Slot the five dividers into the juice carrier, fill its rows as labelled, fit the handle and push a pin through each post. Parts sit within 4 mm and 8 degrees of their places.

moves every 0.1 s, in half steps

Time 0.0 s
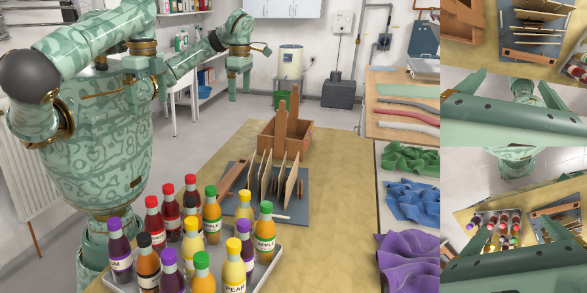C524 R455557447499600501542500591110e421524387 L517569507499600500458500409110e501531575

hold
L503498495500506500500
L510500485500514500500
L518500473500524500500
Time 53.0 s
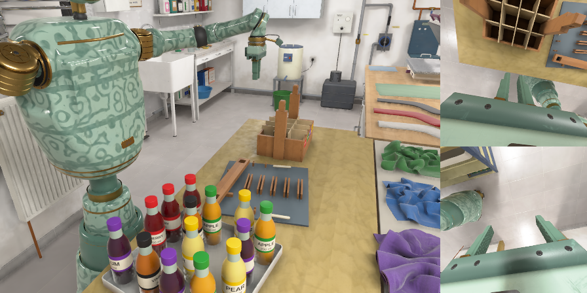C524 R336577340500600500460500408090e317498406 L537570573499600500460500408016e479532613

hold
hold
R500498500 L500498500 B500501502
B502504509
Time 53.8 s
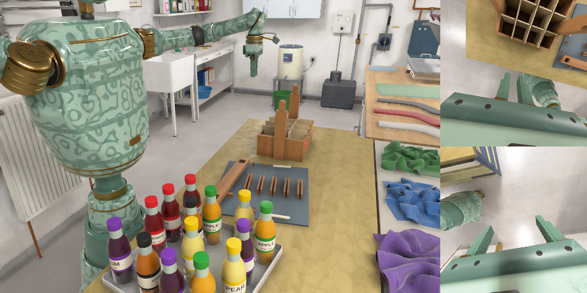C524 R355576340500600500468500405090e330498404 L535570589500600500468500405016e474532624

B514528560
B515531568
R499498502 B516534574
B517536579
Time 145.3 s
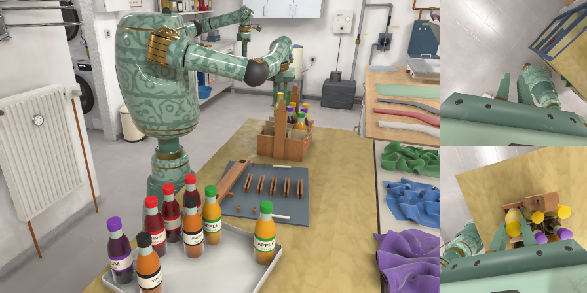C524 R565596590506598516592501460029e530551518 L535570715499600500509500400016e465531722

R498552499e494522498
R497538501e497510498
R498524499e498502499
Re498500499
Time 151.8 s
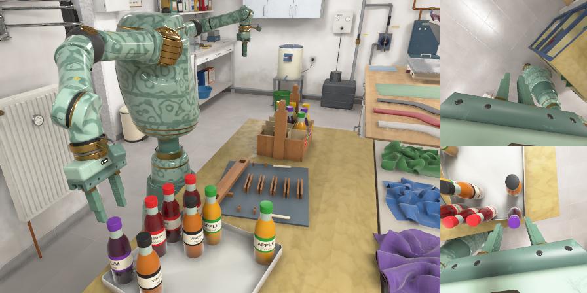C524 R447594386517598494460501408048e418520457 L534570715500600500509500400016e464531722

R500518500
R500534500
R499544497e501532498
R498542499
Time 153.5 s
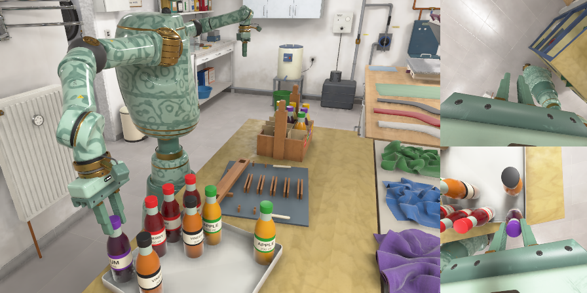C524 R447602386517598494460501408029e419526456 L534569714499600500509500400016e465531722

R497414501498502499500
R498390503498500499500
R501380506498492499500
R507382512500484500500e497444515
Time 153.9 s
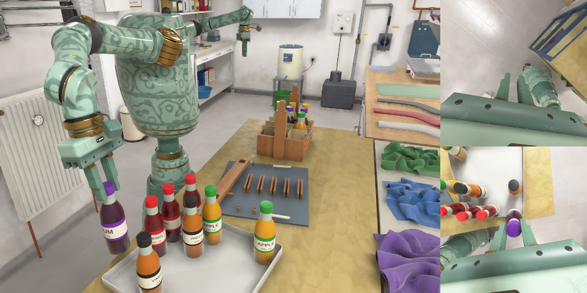C524 R446583387517598494462501407029e417514458 L534570715500600500509500400016e465531722

R515388524500478500500
R524396540500474500500
R537412560498472499500
R547428577499472497500
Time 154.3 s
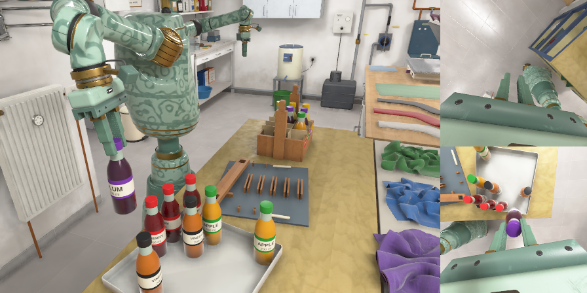C524 R453561396517598496481500402029e415502464 L534570715500600500509500400016e464531722

R554452589501474498500
R557472595501476498500
R560486600501476498500e471484533
R560492600501478498500e473494526
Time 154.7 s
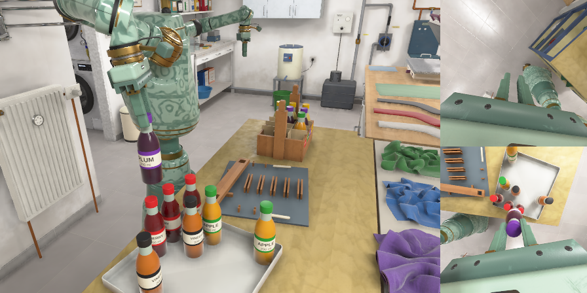C524 R465555416518598500499500400029e410495472 L534570715500600500509500400016e464531722

R561498603503480499500e474512514
R560498600501480498500e478522504
R560498600501480498500e483532496
R560498600501480498500e489546483
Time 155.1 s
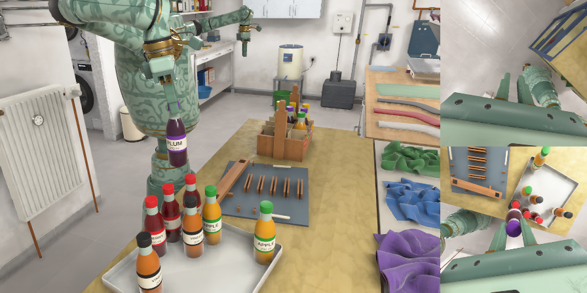C524 R477556437517599502513500401029e405499474 L534570715499600500509500400016e464531722

R562500601501478498500e499562468
R563500600501478498500e513556463
R562500601501480498500e527536463
R562500601501480498500
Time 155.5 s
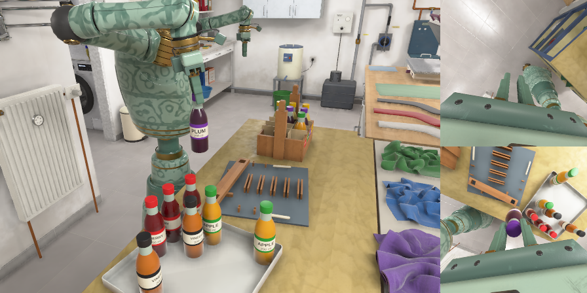C524 R489556458516599505528500404029e408508467 L534569715500600500509500400016e465531722

R564500603501480498500
R562502601503480499500
R562504601503478499500
R562504601501478498500e595522448
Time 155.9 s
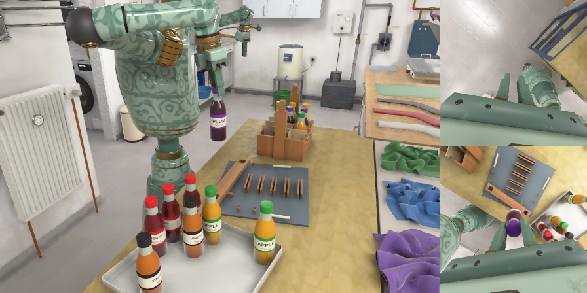C524 R501557478515599508542500409029e420510458 L534570715499600500509500400016e464531722

R562504601501480498500
R561506603501480498500
R561508603503480499500
R561508603503478499500
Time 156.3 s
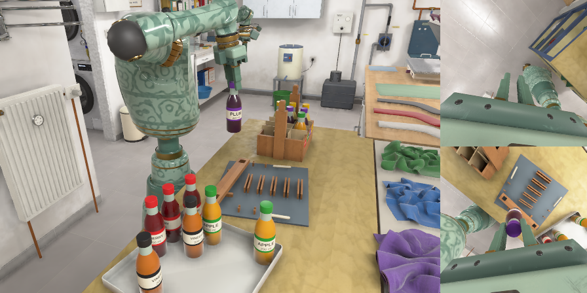C524 R513559499514599509554500416029e447517449 L534570715499600500509500400016e464531722

R562510601503478499500
R561510603503480499500e694624533
R562510606503480499500
R560508605503480499500
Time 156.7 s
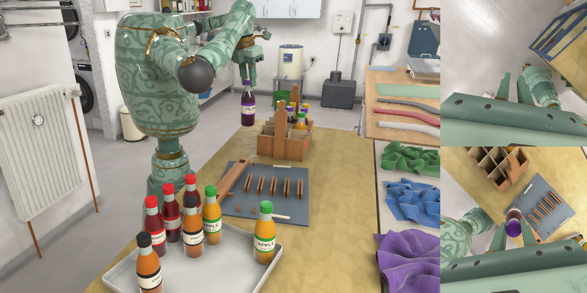C524 R526562520512599511566500425029e486539454 L535570714499600500509500400016e465530722

R555510604503480499500
R556512600501480498500
R559512599501478498500e590500574
R557512598500478500500
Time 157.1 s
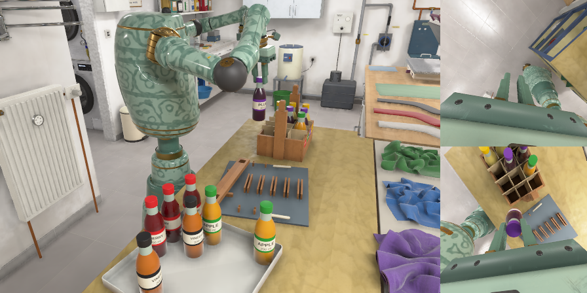C524 R537564538511598514575501434029e508543470 L534570715499600500509500400016e464531722

R557512598500480500500
R557512598501480498500
R558512597501480498500
R558512597501478498500
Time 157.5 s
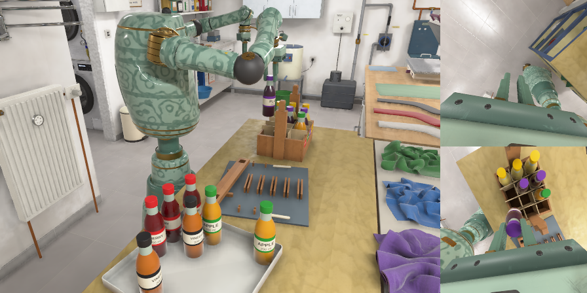C524 R550568561508599515585501447029e522542488 L534570715499600500509500400016e465531722

R557516595500478500500
R552520588500480500500e532492579
R536530558501484498500e518500553
R518536527503488499500
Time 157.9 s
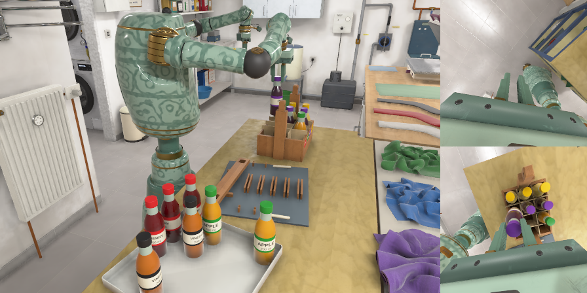C524 R559573576506599516591501458029e529541504 L535570715499600500509500400016e465531722

R504526505
R499510497
hold
hold
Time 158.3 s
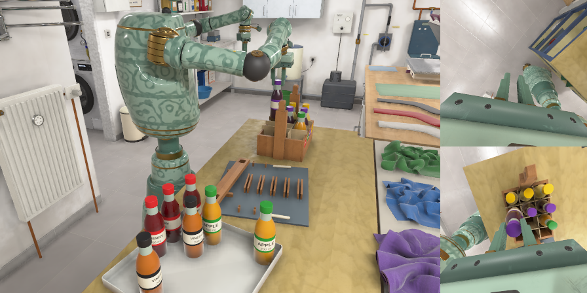C524 R560576577506598517592501460029e529543504 L534570715499600500509500400016e465531722

R500508500498500499500
R500522500
R498536499
R498542499
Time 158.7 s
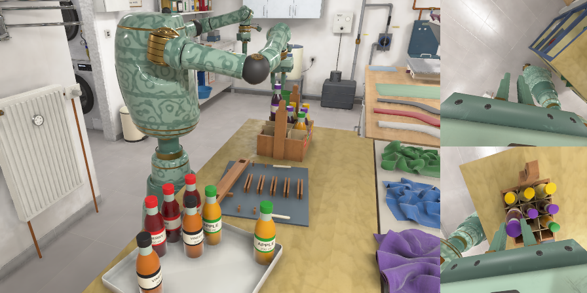C524 R560582577506599516592501460029e528546504 L534570715499600500509500400016e464531722

R498558499
R498572499
R498578499
R498570499e489528498
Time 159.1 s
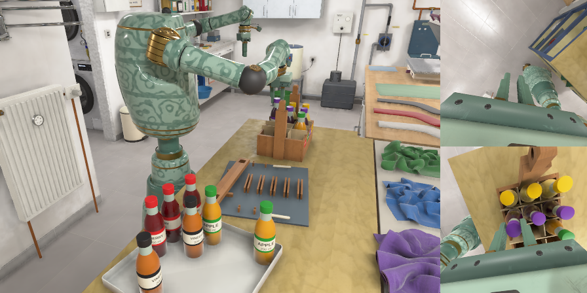C524 R560598577506598516592501460029e526554504 L534570715499600500509500400016e464531722

R498550499
R498528499
R496512499
hold
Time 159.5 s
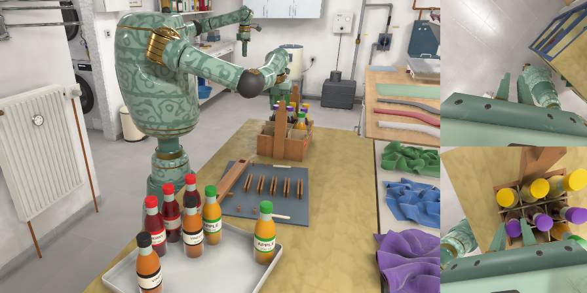C524 R560603577506599516592500460029e525557504 L534570715500600500509500400016e464531722

hold
hold
R498496499500500500500
hold
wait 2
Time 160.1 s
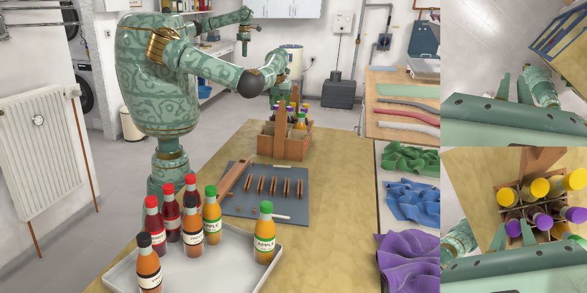C524 R560603577507599516592500460029e525557503 L534570715499600500509500400016e464531722

R500500500500500500512
hold
hold
hold
R500490500
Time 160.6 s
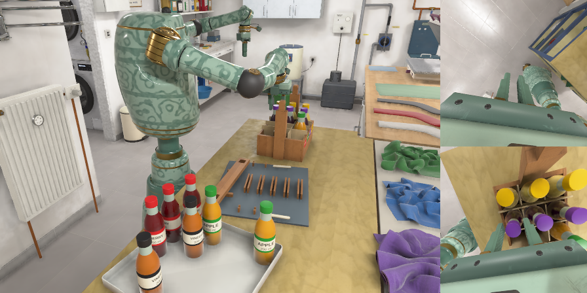C524 R560603577506599516592500460041e525557504 L534570715500600500509500400016e464531722

R500470500
R492452490499502502500
R478448464497508505500
R466454436494514508500
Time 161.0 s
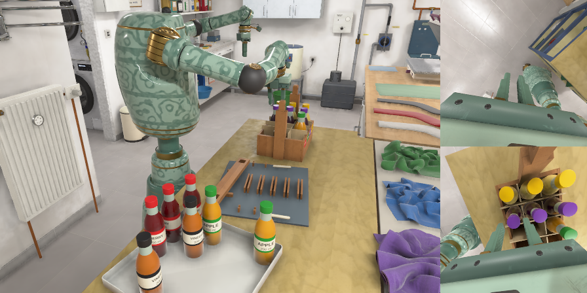C524 R559597576506599515591501459041e525552501 L534570715499600500509500400016e464531722

R454474414492516509500
R447492402492514509500
R445500399492514509500
R443500397492514509507
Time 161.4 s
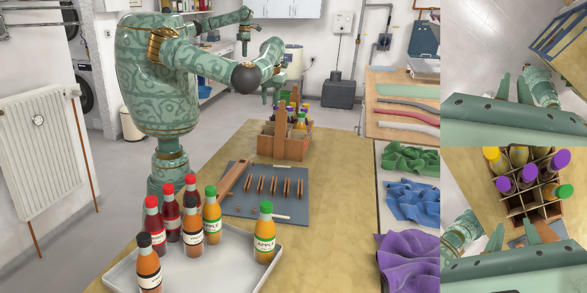C524 R550592558502599510586503450041e519549485 L534570715499600500509500400016e464531722

R442500399492516509500e442496421
R443500397492516509500
R443502397491514511500
R443502397491514511500
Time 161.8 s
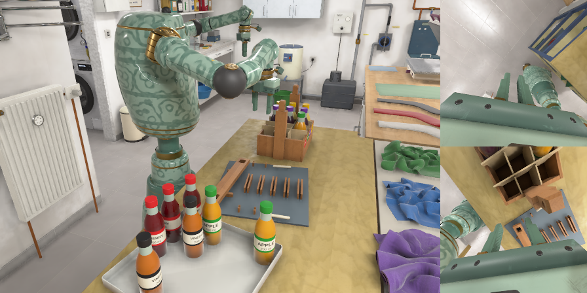C524 R537592535497600504580505440048e506547469 L534570715500600500509500400016e464531722

R443500397492514509500
R443500397492514509500
R443500397492516509500
R442502399492516509500
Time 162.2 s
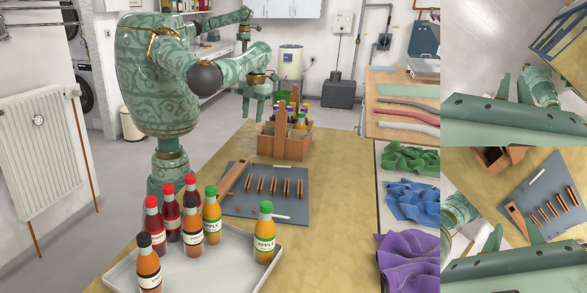C524 R526592514491600499572506431048e489541456 L534570715500600500509500400016e464531722

R443502397492514509500
R442502399491514511500
R442502399492514509500
R442502399492514509500
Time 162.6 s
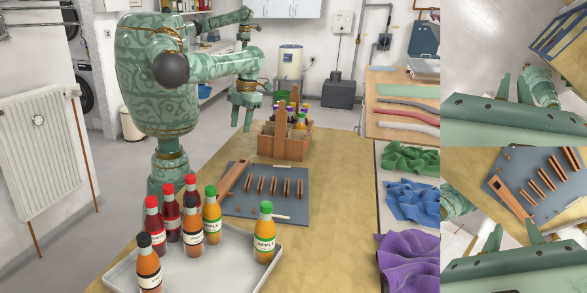C524 R514593493485599495564506424048e468533448 L534570715500600500509500400016e464531722

R442500399492514509500
R444500400492514509500
R444502400492514509500
R444502400492516509500
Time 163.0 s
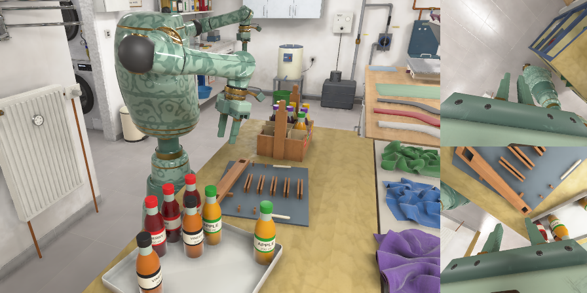C524 R503593473479597492556505417048e451523448 L534570715500600500509500400016e464531722

R444502400492516509500e443468510
R444502400490514508500e449472512
R446502401490514508500e456476512
R446500401492514509500e462478511
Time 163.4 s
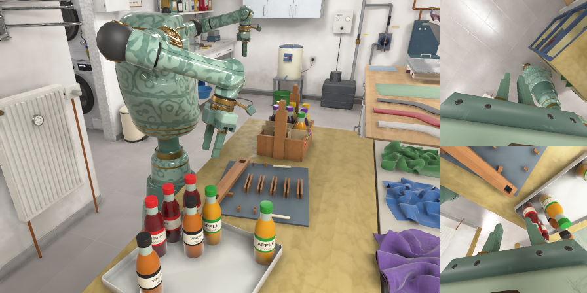C524 R492594452472595489546503411048e439517450 L534570715500600500509500400016e464531722

R445500403492514509500
R449502411493512507500
R461502433494510506500
R476500457495506504500
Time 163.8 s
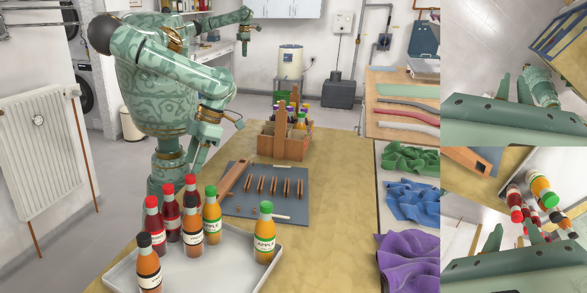C524 R482594435467594488538502408048e435513452 L534570715500600500509500400016e464530722

R490500479
hold
hold
hold
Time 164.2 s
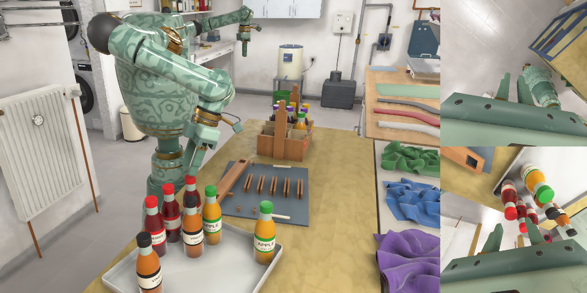C524 R480594431465593487537501407048e435513452 L534570715499600500509500400016e464530722

R499516502
R499534502
R499544502
R500542500
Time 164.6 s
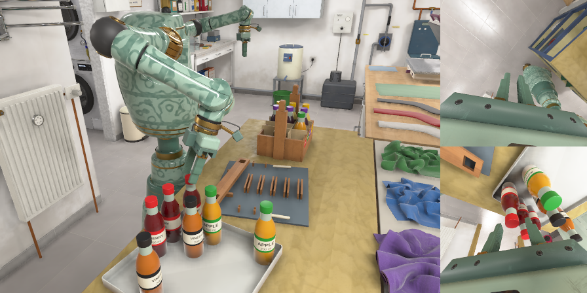C524 R480601432465593487537501407048e437515451 L534570715500600500509500400016e464530722

R500530500e503520495
R500518500e502514497
hold
R499502502
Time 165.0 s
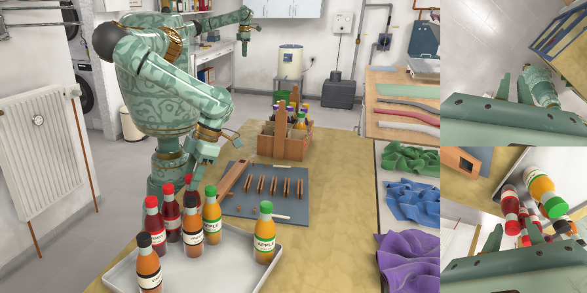C524 R480605432465593487537500407048e438517450 L534570715500600500509500400016e464530722

hold
R500498500500500500460
R498498499500500500460
R498500499500500500460
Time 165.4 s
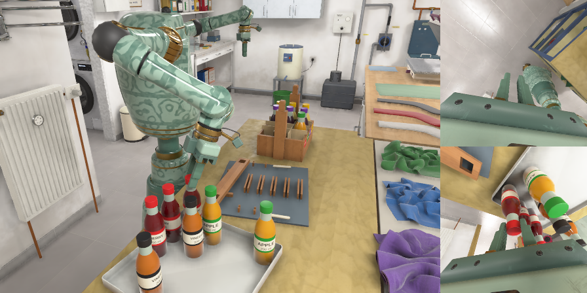C524 R480605432465593487537500407028e438517450 L534570715500600500509500400016e464530722

R499500502500500500490
R500500500500500500490
R500500500500500500490
hold
hold
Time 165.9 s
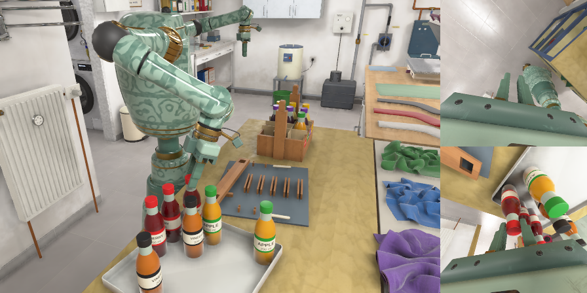C524 R480605432465593486537500407028e438517450 L534570715500600500509500400016e464530722

R500476500
R501452503
R510434521500496500500
R525432545500490500500
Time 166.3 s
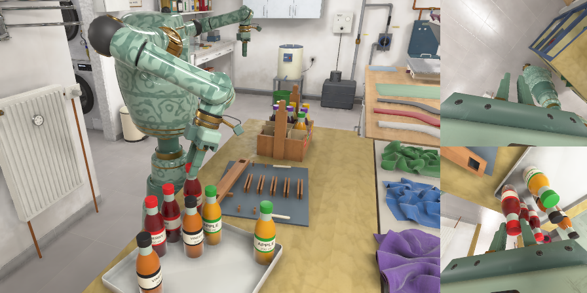C524 R482595434466593486539500408028e436514451 L534569715500600500509500400016e464530722

R539448572500486500500e510494499
R549468588500484500500e524510492
R554480596500484500500
R554482596503486499500
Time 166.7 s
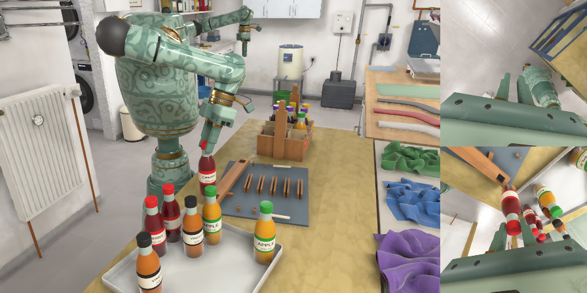C524 R491588452467593481549500413028e440514450 L534570715499600500509500400016e464531722

R553484598503486499500
R553484598501486498500
R554482596500486500500
R554482596500486500500
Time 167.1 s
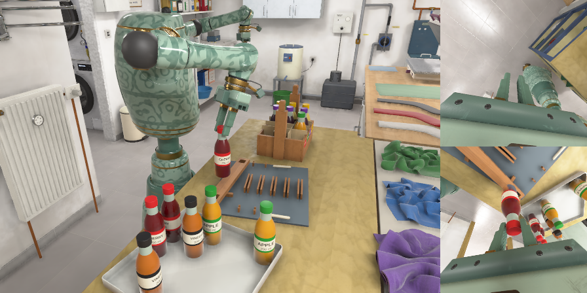C524 R502585472469593478558500418028e455522448 L534570715500600500509500400016e464531722

R553484598502486501500
R552484599503486499500e609582517
R552482599503486499500e614558530
R553480598501486498500e618524543
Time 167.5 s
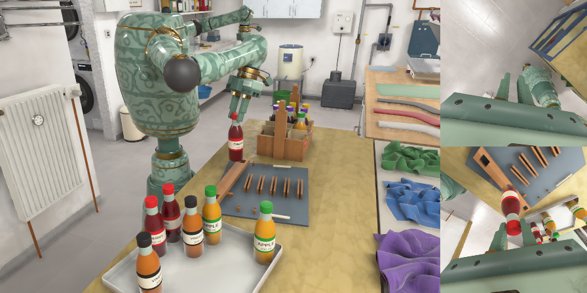C524 R513582492472593476566500425028e477537451 L534570715499600500509500400016e464530722

R553480598500486500500e615500548
R551480597500486500500e609486556
R551480597500486500500e604480564
R551480597501486498500e595474570
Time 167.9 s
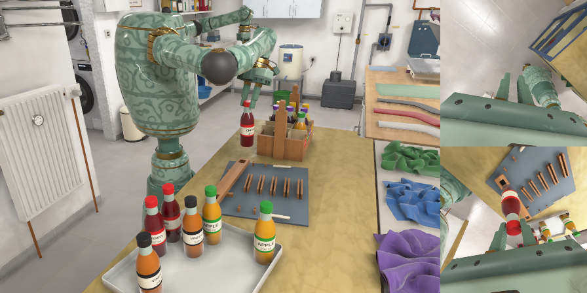C524 R524578512474593472574500433028e501536463 L534570715499600500509500400016e464531722

R551482597503486499500e586470577
R551482597503486499500e579464584
R551482597500486500500e570458585
R551482597500486500500e561454589
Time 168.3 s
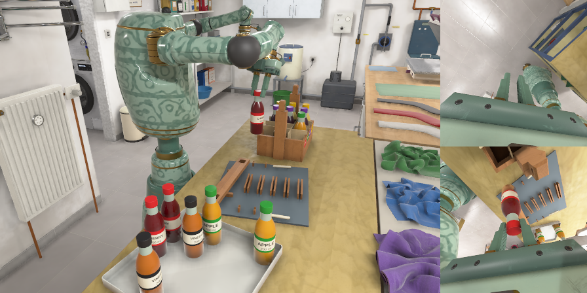C524 R535574532477592469581500441028e518528480 L534570715499600500509500400016e464531722

R553480598503486499500e552450595
R555482594503484499500e544454599
R564482577501484498500
R577486551501482498500
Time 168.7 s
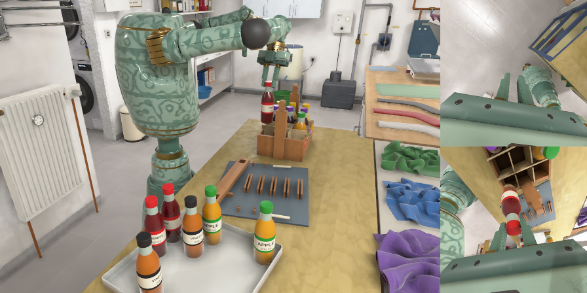C524 R545571549480592467586500449028e527519500 L534570715499600500509500400016e465531722

R585494506503482499500
R583508466502484501500
R557524461502488501500
R527536477501492498500
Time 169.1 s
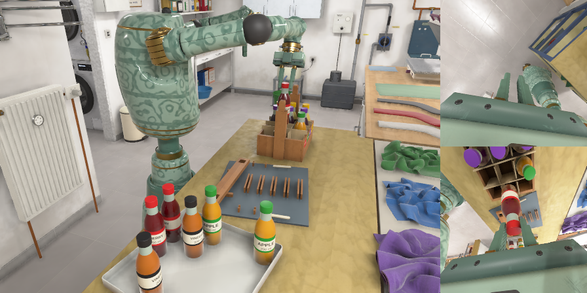C524 R561574546484593466591501460028e528516506 L535570715499600500509500400016e464531722

R507526493
hold
R498500499502500501500
hold
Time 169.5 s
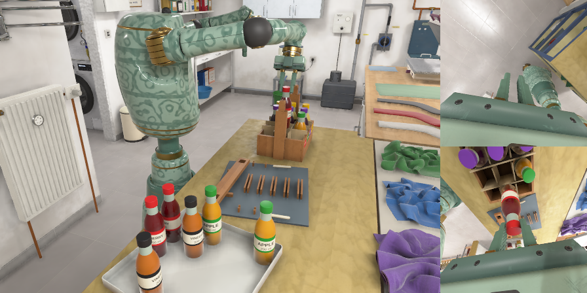C524 R562576546485593466592500461028e529519505 L534570715500600500509500400016e464531722

hold
R496504492
R493510486
R493518486
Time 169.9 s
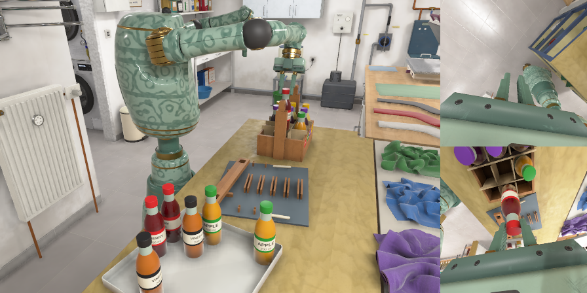C524 R561578544485593466592500460028e528519503 L534570715499600500509500400016e465531722

R496526495
R497538501
R499548502
R500560500
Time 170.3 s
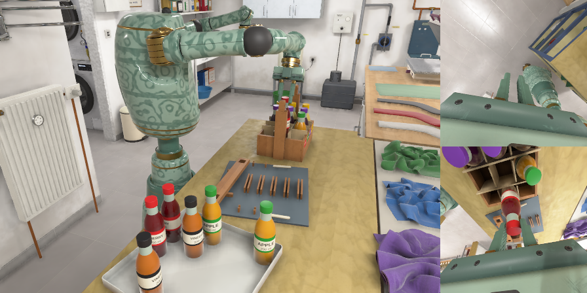C524 R561587544485593466592501460028e529524503 L534570715499600500509500400016e464531722

R498570499
R498570499e502552504
R499562502
R499544502
